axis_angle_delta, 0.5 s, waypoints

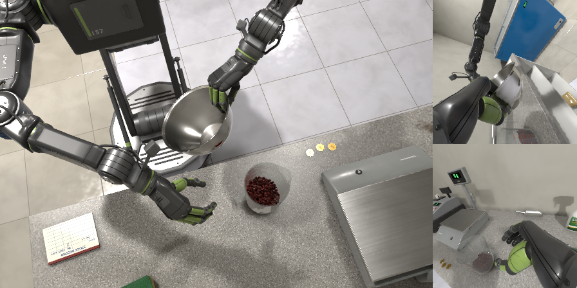R 632 126 218, -10 74 -67, 99 14 1, 42, tips 15 18 125, 21 75 125, 4 76 126, -13 76 121, -28 77 109. L 415 235 224, 49 -10 -87, -5 99 -15, 0, tips 17 -38 122, 20 -51 125, 5 -48 124, -13 -50 120, -27 -53 108. Camera 861 125 1086, -37 7 -93, 27 96 -4

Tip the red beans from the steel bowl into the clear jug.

right position: -0.1 -0.3 0.7; rotation: 0.10 0.65 0.75 0.3; gripper: 4.3; thumb: 0.0 -0.1 0.0; index: 0.0 0.1 0.0; middle: 0.0 0.1 0.0; ring: 0.0 0.0 0.1; little: -0.1 -0.1 0.1
left position: -3.1 -10.2 -4.0; rotation: -0.35 0.88 -0.31 13.7; thumb: 0.1 -3.2 -1.8; index: 0.0 2.0 -1.0; middle: 0.0 1.3 -0.9; ring: 0.1 0.1 0.0; little: 0.0 0.1 0.0
